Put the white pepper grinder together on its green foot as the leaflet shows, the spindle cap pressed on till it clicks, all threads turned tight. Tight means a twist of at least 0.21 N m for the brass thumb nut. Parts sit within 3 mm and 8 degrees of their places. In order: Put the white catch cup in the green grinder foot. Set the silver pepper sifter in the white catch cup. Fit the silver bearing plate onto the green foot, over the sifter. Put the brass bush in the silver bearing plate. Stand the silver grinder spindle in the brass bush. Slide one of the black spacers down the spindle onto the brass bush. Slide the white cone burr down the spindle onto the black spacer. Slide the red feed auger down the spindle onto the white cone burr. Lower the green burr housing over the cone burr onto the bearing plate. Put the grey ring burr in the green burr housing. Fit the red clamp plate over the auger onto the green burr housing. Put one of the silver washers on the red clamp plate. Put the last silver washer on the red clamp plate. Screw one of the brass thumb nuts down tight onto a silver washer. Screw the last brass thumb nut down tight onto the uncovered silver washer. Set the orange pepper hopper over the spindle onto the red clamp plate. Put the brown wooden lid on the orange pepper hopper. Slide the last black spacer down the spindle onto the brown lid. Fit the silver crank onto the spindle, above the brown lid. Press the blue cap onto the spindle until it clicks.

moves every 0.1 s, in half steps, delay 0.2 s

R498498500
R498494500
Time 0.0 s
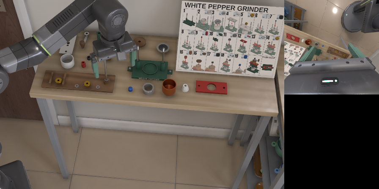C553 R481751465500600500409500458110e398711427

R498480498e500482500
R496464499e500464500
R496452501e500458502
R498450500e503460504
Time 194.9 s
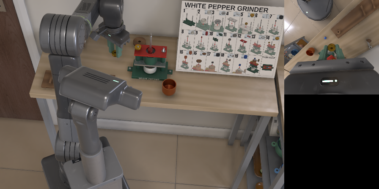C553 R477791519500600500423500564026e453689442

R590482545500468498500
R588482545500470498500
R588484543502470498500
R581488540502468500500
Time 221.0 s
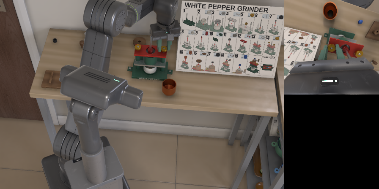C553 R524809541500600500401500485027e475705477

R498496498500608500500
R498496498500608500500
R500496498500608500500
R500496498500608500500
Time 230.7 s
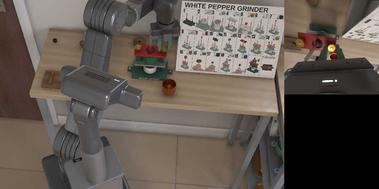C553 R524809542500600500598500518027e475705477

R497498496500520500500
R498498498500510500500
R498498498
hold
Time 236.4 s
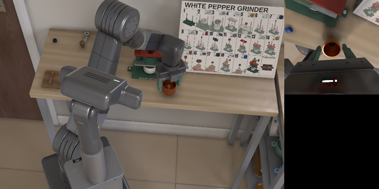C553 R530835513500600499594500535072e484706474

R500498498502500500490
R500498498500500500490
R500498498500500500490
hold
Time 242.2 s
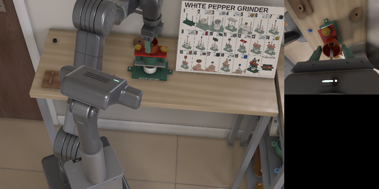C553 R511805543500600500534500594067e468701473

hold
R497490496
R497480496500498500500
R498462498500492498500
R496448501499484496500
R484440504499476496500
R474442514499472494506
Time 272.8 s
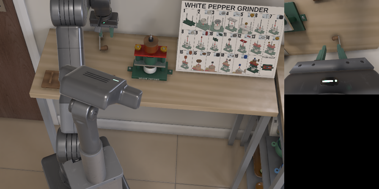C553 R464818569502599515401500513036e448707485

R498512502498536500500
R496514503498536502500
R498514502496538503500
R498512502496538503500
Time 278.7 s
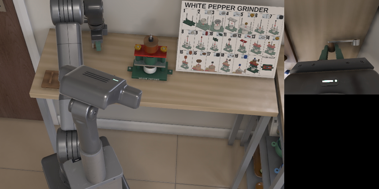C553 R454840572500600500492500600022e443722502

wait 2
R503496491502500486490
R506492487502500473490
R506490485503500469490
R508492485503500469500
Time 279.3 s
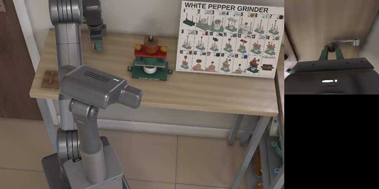C553 R455840571507600501492500600022e442721501

R508494485503500469500
R508494485503500469500
R508494485503500467500
R508496485503500467500
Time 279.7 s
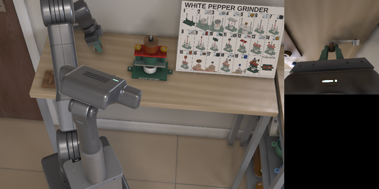C553 R456839568530595502492500600022e436720499

R505498483503500469500
R507498483503500469500
R508496485503500469500
R508496485503500469500
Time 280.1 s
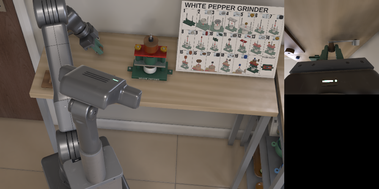C553 R458838565552585504492500600022e431722500

R508498485503500469500
R508500485503500469500
R506500485503500469500
R506500487504500471500
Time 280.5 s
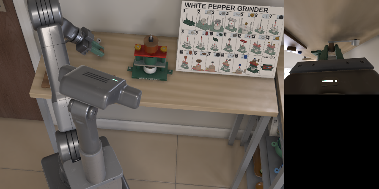C553 R459838563569572505492500600022e426725502

R505502491503500481500
R501504496501500494500
hold
R500502498
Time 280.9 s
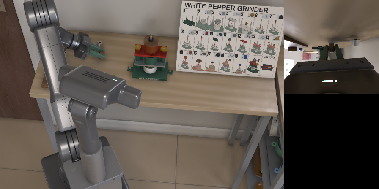C553 R461838560582557507492500600022e421731505

hold
R500500498500500500514
hold
hold
hold
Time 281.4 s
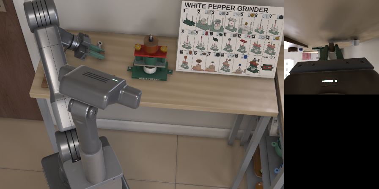C553 R461839560582557507492500600022e421731505

hold
hold
hold
hold
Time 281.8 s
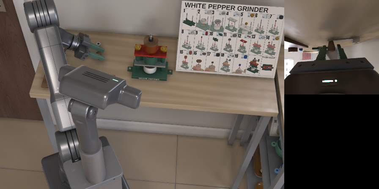C553 R460839560582557507492500600036e421731505

hold
hold
R502498498
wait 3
R502492500500500502500
R500484498501500504500
R498474498500498510500
R498464498497498519500
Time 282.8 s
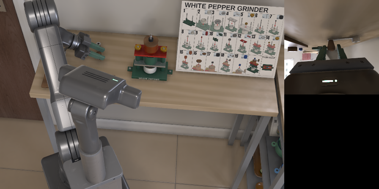C553 R461839560582558507492500600036e422731505

R498458498496498527500
R494458501497496533500
R491464509497496535500
R491474522496496537500
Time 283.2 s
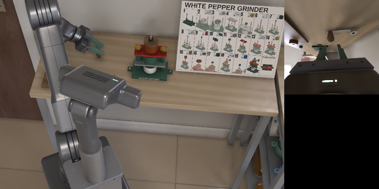C553 R460830560571570507490500600036e426722498

R489486534494496537500
R488494542494496537500
R489498546496496537500
R489502546496496537500
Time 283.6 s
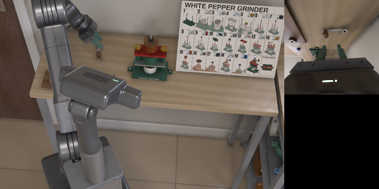C553 R458826566548588506487500599036e432715493

R488510538493498535500
R488518530493498535500
R491526518495496533500
R493532505496496529500
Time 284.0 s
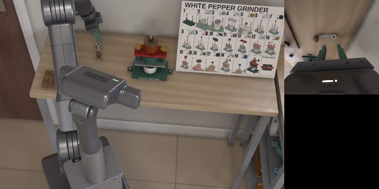C553 R455828576521598503485500599036e438718497

R494530499497498523500
R496524499498498514500
R498512498499500506500
hold
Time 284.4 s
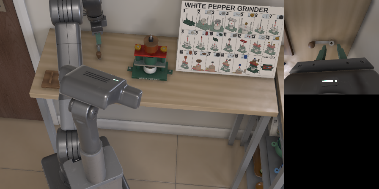C553 R454834578503600501482500598036e443722502

hold
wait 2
R499504496
R497512496
R497520496
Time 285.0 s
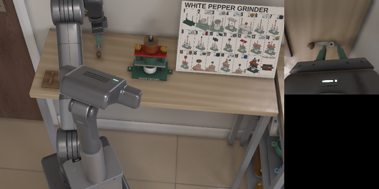C553 R454836578500600500482500598036e443723503

R497526496
R497522496
R500514498
R500506498
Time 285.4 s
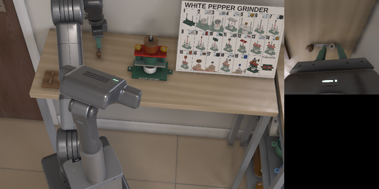C553 R453840578500600500482500598036e443725505

hold
hold
R500498498500498500464
hold
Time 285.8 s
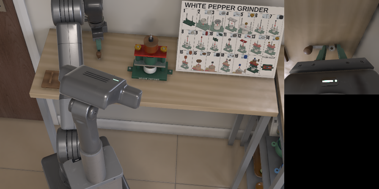C553 R453843578500600500482500598036e443726506

hold
hold
hold
hold
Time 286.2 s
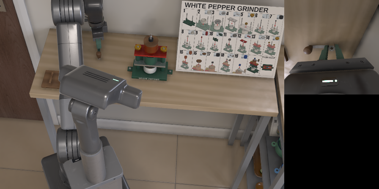C553 R453843578500600500481500598023e443726506

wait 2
R500490498
R499478496500496500500
R503460495500490500500
R509442493500482500500
R518426487500474500500
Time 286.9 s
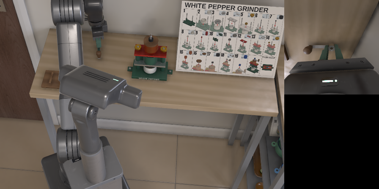C553 R453840578500600500480500598021e443725505

R527418480500468500500
R535416476498464500500
R542418473498462498500
R544418471500464498500
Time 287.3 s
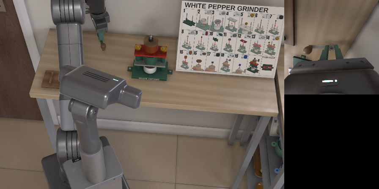C553 R456828576500600500465500594021e446717497

R544418471500464500500
R544418471500462500500
R544418471500464500500
R544418471498464500500
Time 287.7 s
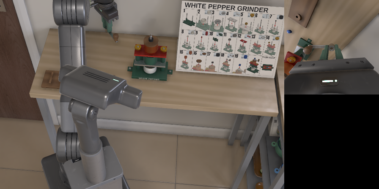C553 R467807569500600500437500578021e450708487

R544420471498462498500
R548430470500462498500
R553442465500464500500
R563462460500464500500
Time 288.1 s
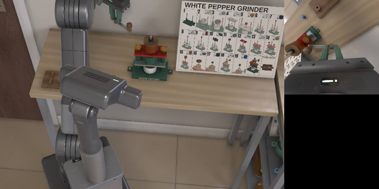C553 R477789563500600500417500556021e454702478

R572482455500464500500
R578496452500464500500
R580502451500464498500
R574508454500466498500
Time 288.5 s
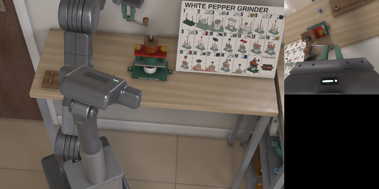C553 R491781555499600500405499531021e459699471

R563510460500470498500
R546510469500478498500
R527510480500486498500
R511506490
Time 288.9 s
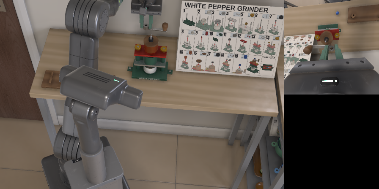C553 R507783545500600500400500505021e465698467

hold
R500498498500500500500
hold
hold
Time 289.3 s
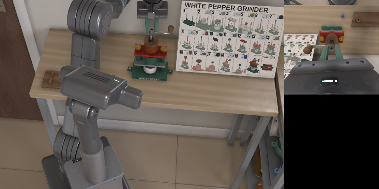C553 R511784543500600500400500499021e466698467

R498504498
R498510498
R500516498
R499520496
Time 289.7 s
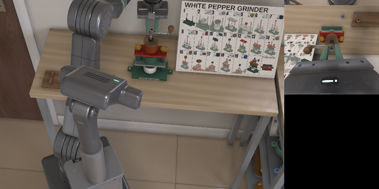C553 R511785543500600500400500499021e466698467

R497524496
R498522498
R498518498
R500516498
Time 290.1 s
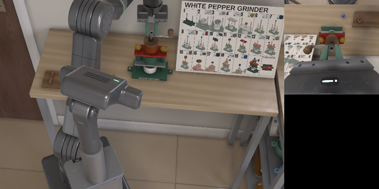C553 R511790543500600500400500499021e467698468

hold
hold
hold
R498500498500500500510
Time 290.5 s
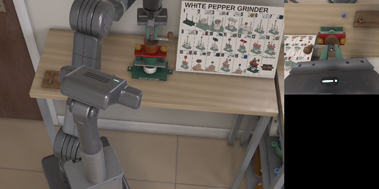C553 R511793543500600500400500499021e467699469

hold
hold
hold
R499498496
hold
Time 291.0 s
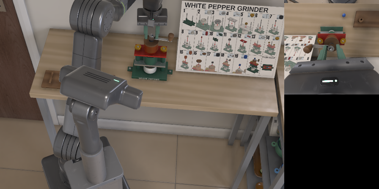C553 R511793543500600500400500499031e467699469

hold
hold
R498490498
R498480498
R497466496
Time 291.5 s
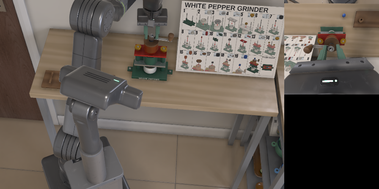C553 R511793543500600500400500499031e467699469

R497456494
R492460487
R484474478
R474504465
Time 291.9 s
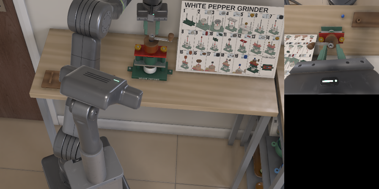C553 R511785542500600500400500499031e466698467

R467532457
R464556451
R462568451
R464576453
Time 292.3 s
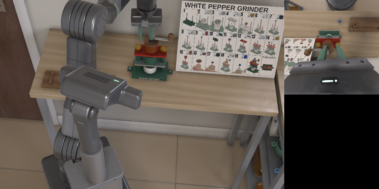C553 R505789534500600500400500499031e463695461

R469580456
R470582460
R472582462
R474584464
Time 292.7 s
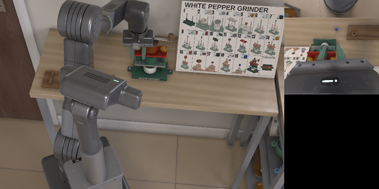C553 R498807525500600500400500499031e461694459

R477584469
R480576477
R487568482
R492554489
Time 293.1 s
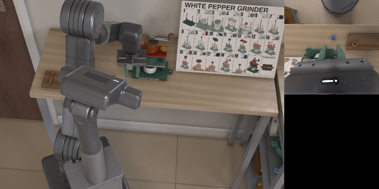C553 R492826518500600500400500499031e461696465

R497536494
R500518498
hold
hold
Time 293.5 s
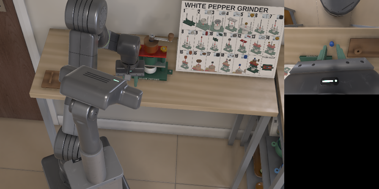C553 R491836516500600500400500499031e463700473

hold
R498498498
hold
R496498499
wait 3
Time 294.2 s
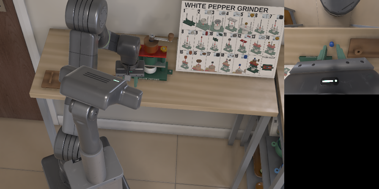C553 R491837516500600500400500499031e463700473

R500504498
R500512498
R500522498502502500500
R500526498
R500522498
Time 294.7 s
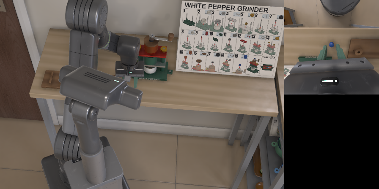C553 R491838516500600500400500499031e463701475

R500514498
R498508498
hold
hold
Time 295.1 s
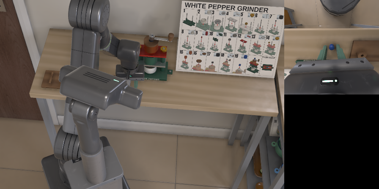C553 R491843516500600501400500500031e464704478

R500498498500500500469
hold
hold
hold
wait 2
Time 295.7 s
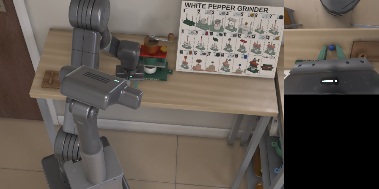C553 R491843516500600500400500500025e464704479

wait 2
R500490498
R500478498
R500458502
R503438506
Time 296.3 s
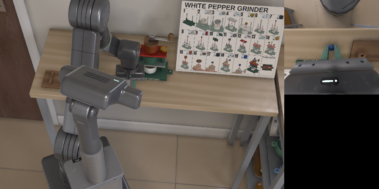C553 R491842516500600500400500500017e464703478

R508420511
R515408516
R519404521
R520404527
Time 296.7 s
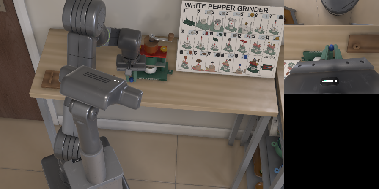C553 R492830518500600501400500500017e462698469

R521404529
R523404531
R525408533
R528414538
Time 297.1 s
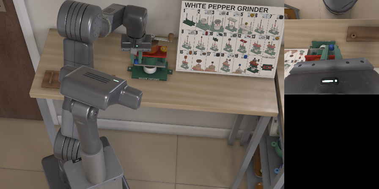C553 R497805524500600501400500500017e461694459

R534424547
R540438552
R538460551
R531482544
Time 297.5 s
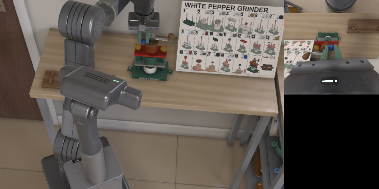C553 R505787534500600500400500500017e462694458

R521500529
R510510515
R503510504
R500502498
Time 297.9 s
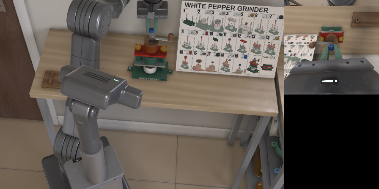C553 R511784542500600500400500500017e466697466

hold
hold
R500506498500498500500
R500512498
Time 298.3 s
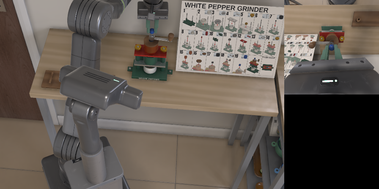C553 R512785543500600500400500500017e466698467

R500512498
R499510496
R497508496
R493508497
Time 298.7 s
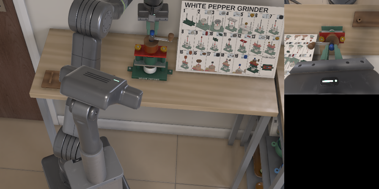C553 R512788543500600500400500499017e467698467

R492508499
R494508499
R497510496
R499514496
